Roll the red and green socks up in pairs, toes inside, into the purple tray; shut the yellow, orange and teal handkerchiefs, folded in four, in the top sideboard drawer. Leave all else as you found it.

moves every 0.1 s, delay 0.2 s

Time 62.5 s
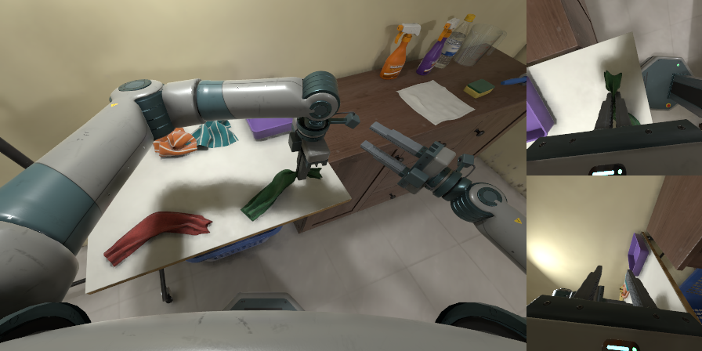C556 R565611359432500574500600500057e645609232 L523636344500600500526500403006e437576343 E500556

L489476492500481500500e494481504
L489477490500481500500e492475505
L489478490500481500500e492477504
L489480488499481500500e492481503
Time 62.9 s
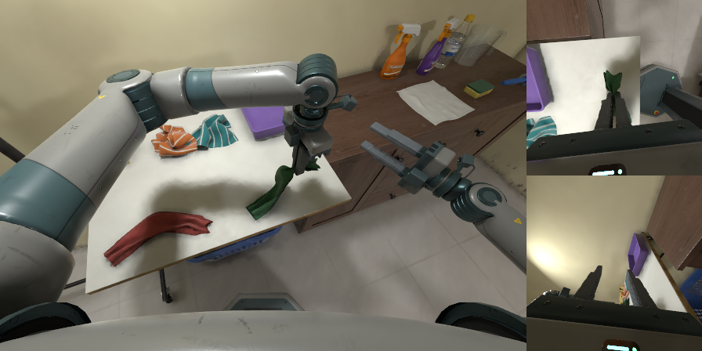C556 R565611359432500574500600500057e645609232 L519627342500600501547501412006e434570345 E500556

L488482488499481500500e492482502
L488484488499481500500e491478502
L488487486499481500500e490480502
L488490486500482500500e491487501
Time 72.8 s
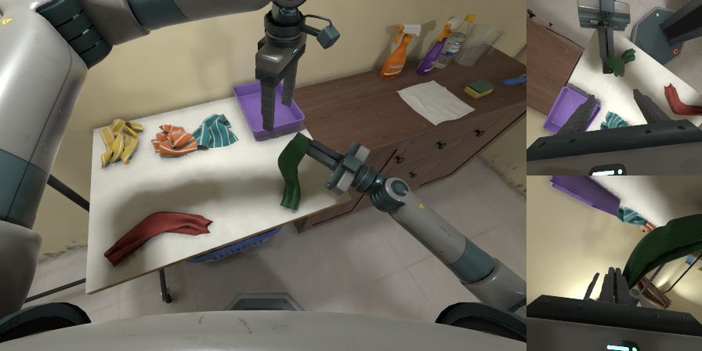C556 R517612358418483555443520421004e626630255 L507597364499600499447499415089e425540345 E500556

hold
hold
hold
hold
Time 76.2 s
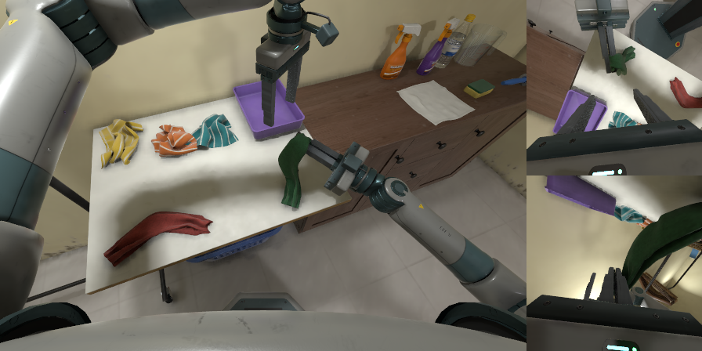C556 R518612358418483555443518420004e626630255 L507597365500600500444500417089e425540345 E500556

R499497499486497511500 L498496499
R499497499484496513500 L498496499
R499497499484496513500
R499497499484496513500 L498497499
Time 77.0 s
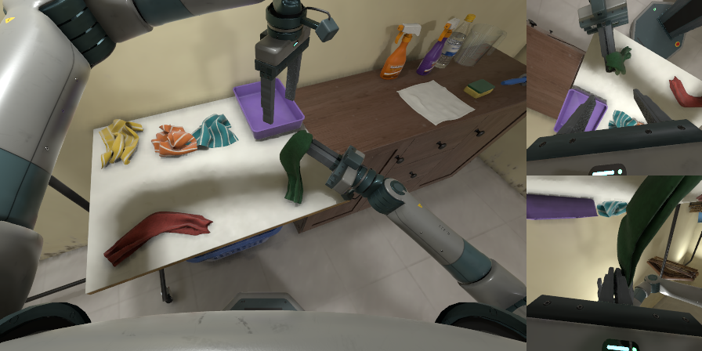C556 R518611358419479555450475417004e625631255 L507596365500600500444500417089e425539345 E500556

R499497499483495514500
R499497499484495513500 L498496499
R499497499484495513500 L498497499
R499496499484495513500 L498496499
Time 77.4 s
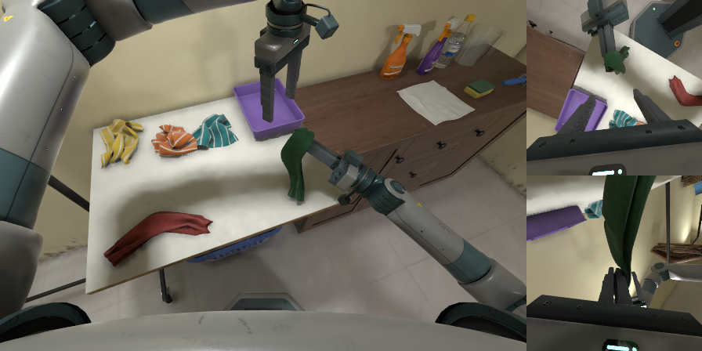C556 R518610358419477555461451422004e625631255 L507595365500600500444500417089e425539345 E500556

R499497499484495513500 L498497499
R499497499484495513500 L498496499
R498497499484494513500
R498497499484494513500 L498496499
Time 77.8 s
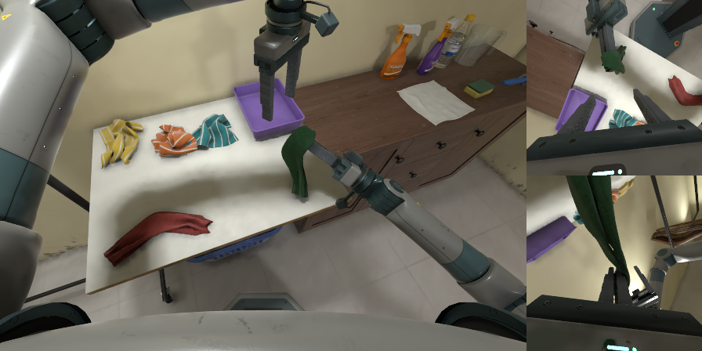C556 R518609358420475554475432432004e625631255 L506594365500600500444500417089e425538345 E500556

R499497499484494513500e502497505 L498497500
R499497499484494513500 L498496500
R499497499484494513500
R499497499484494513500 L498496499
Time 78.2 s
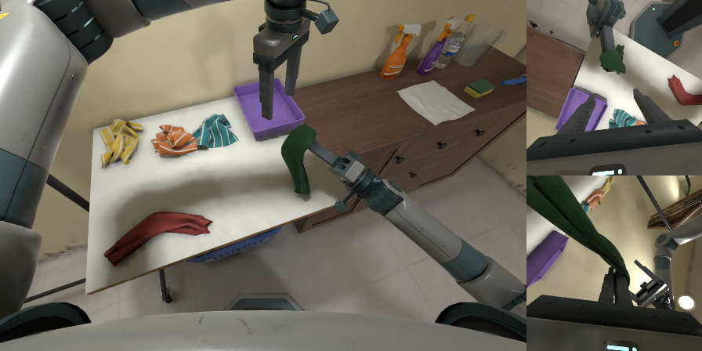C556 R518609358420473554491417445004e626630256 L506593366500600500444500417089e425538345 E500556

R499496499484494513500
R499496499484494513500 L498496499
R499497499484494513500
R499497499484494513500 L498496500
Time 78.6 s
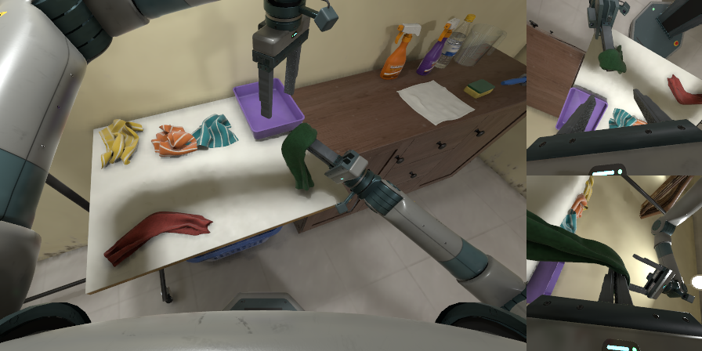C556 R517608358421470554509408463004e626630257 L506592366500600500444500417089e424537345 E500556

R499497499484493513500 L498496500
R499497499484493513500
R499497499484493512500 L498496499
R499497499484493512500
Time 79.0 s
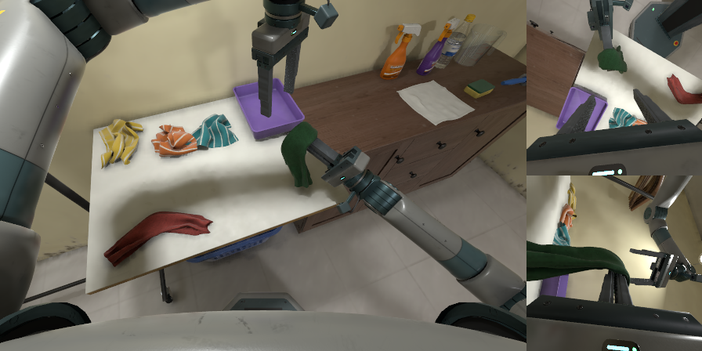C556 R517607358422468553526405482004e626629258 L506591366500600500444500417089e424537345 E500556

R499496499485493512500 L498496499
R499497499487494511500 L499496499
R499497499490496508500 L499496500
R499498499494497505500
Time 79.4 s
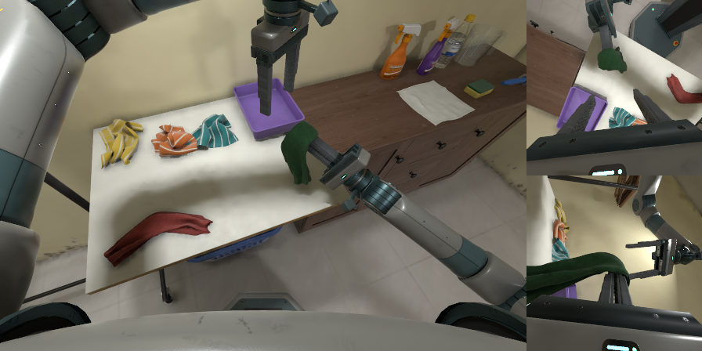C556 R517606358422467553541409503004e627628259 L505590366500600500444500417089e424536345 E500556

hold
hold
hold
hold
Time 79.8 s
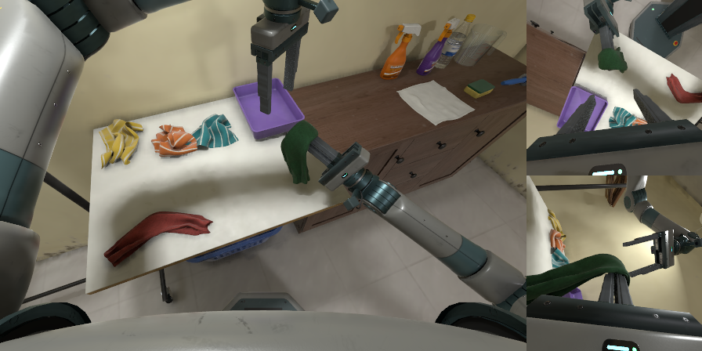C556 R517606358422466553546412511004e627628260 L505590366500600500444500417089e424536345 E500556

hold
hold
hold
hold
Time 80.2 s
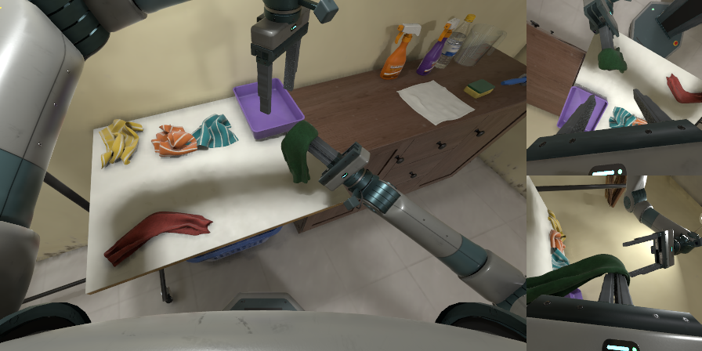C556 R517606358422466553546412511004e627628260 L505590366500600500444500417089e424536345 E500556

hold
hold
hold
hold
hold
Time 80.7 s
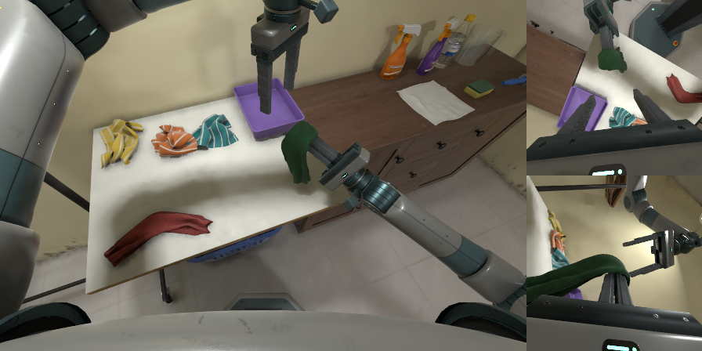C556 R517606358422466553546412511004e627628260 L505590366500600500444500417089e424536345 E500556

hold
hold
hold
hold
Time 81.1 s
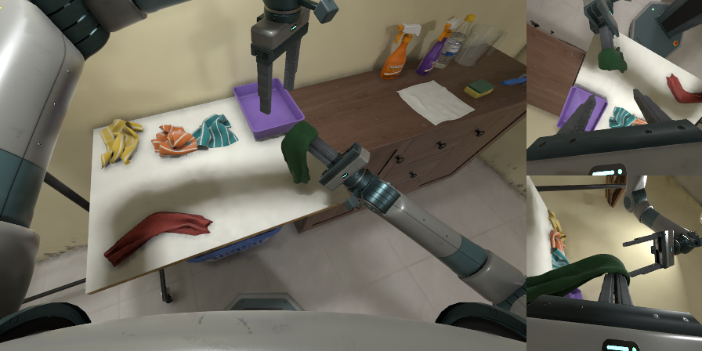C556 R517606358422466553546412511004e627628260 L505590366500600500444500417089e424536345 E500556

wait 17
R499500499497499501500 L499500498
R499500499493498502500 L499501498
R499501499488496504500
R499502499484494506500 L499501499
R499503499481493508500 L500502498
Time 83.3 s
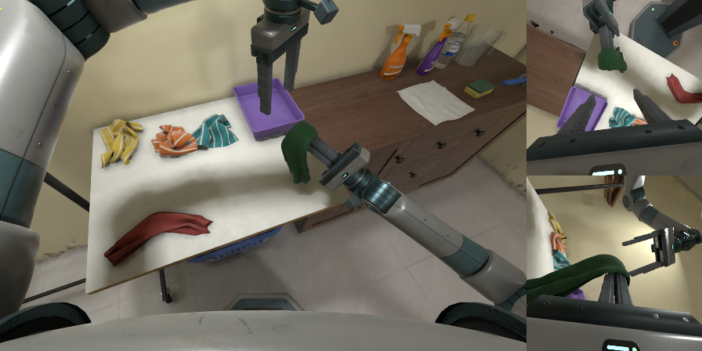C556 R518606358422468553548414518004e628627260 L505590366500600500444500417089e424536345 E500556

R499502499480494508500
R499502499480494508500 L500502498
R499502498480494508500
R499502498480494508500 L499502498
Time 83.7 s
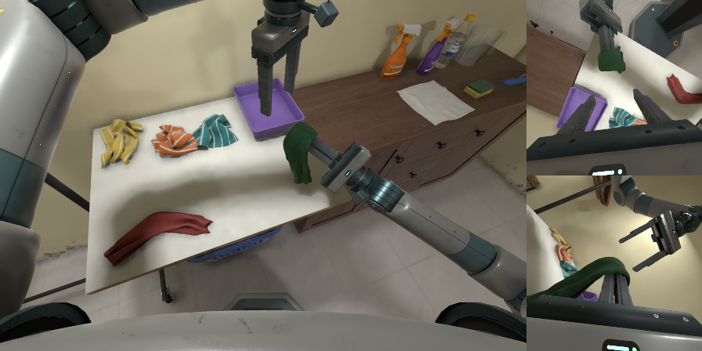C556 R517608358421472554554426541004e631623262 L506591366500600500444500417089e424537345 E500556

R499502499480494508500
R499502499480495508500 L500502498
R499503499480495508500
R499502498480496508500 L500502498
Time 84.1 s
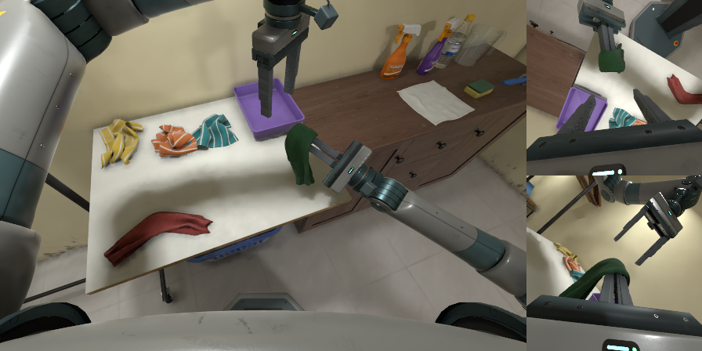C556 R517609358419478555557444560004e634619264 L506592366500600500444500417089e424537345 E500556

R499502499480496508500
R499503498480496508500 L499502498
R499503499480496508500 L499502498
R499502499480496508500 L500502499
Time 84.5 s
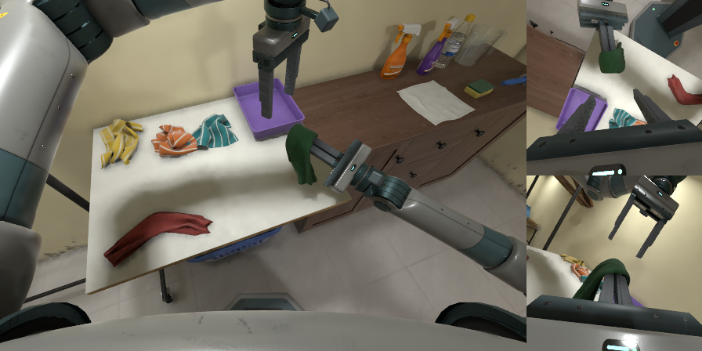C556 R517610358419483556558466574004e636617265 L506593366500600500444500417089e424538345 E500556

R499502499480497508500 L500501499
R499503498480497508500 L500501498
R499502498480498509500 L499501498
R499502499480498509500 L499502498
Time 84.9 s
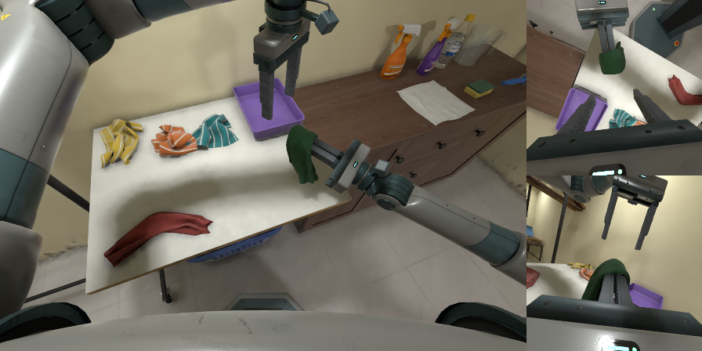C556 R517611358418488556557492582004e638614266 L506594366500600500444500417089e425539345 E500556

R499502499479498509500 L499502498
R499502499479498508500 L500502498
R499502499479498508500
R499502498480499508500 L500501498
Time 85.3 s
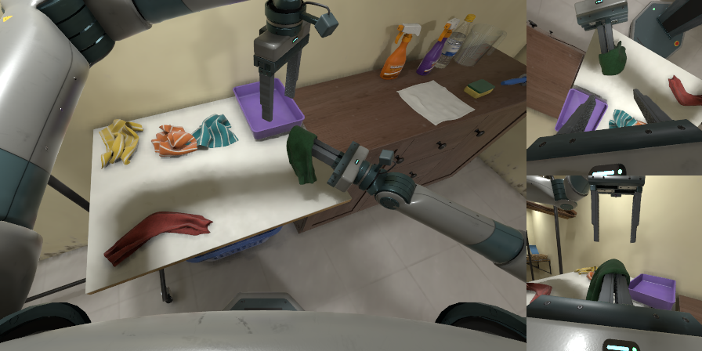C556 R518613358417494556554522581004e639612267 L507595365500600500444500417089e425539345 E500556

R499502498480499509500 L500501499
R499503498480500509500 L500502498
R499502499479500509500
R499502499479500508500e494511494 L499502498
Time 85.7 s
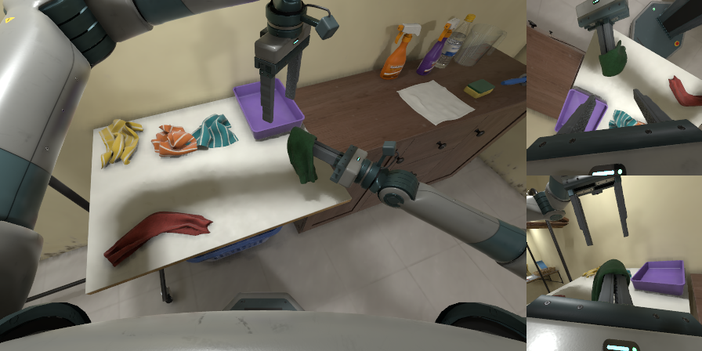C556 R518614358417499556550544575004e639612266 L507595365500600500444500417089e425540345 E500556

R499502498480500508500
R499503498480501509500 L499502499
R499502498480501509500 L500501499
R499502499479502509500 L500502499
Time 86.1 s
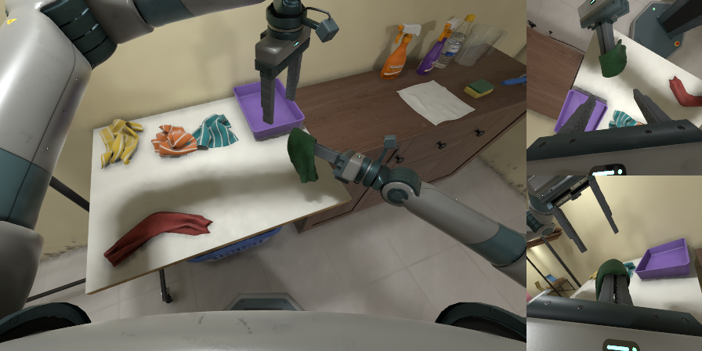C556 R518615358417504556545566561004e637617263 L507596365500600500444500417089e425540345 E500556

R499502499480502508500 L500501498
R499502499483502507500 L500502498
R500501499487501505500
R500500499492501503500
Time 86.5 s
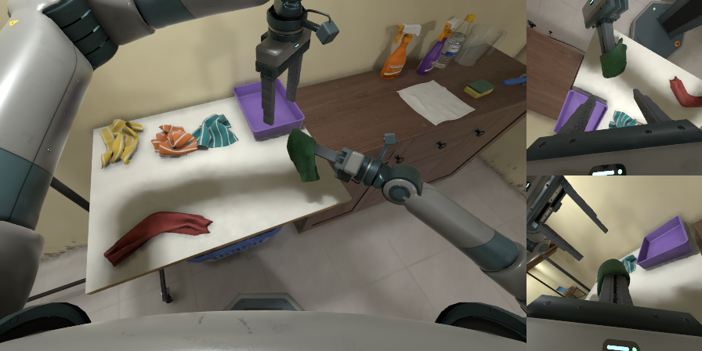C556 R518616358418509556538582542003e633622260 L507597365500600500444500417089e425541345 E500556

L499500499
hold
hold
hold
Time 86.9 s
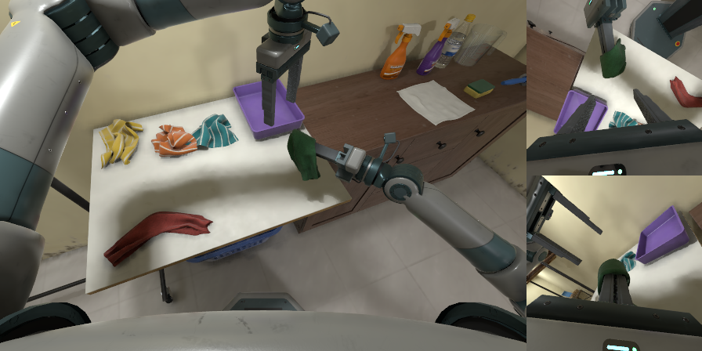C556 R518616358418511556536586536003e632623260 L507597365500600500444500417089e425541345 E500556

hold
hold
L497500493500497499500
L496501487499493497500e489503499
L494502478498488494500e480507498
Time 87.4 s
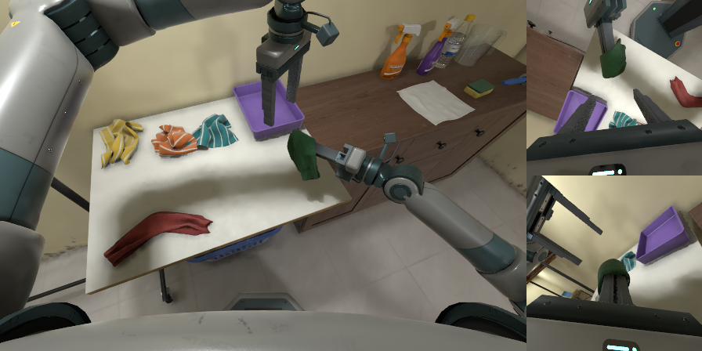C556 R518616358418511556536586536003e632623260 L507597364500600500444500417089e425541345 E500556

L493503472497485491503e471509496
L493504469496482490500
L494505469495482489497
L496505470495481489500
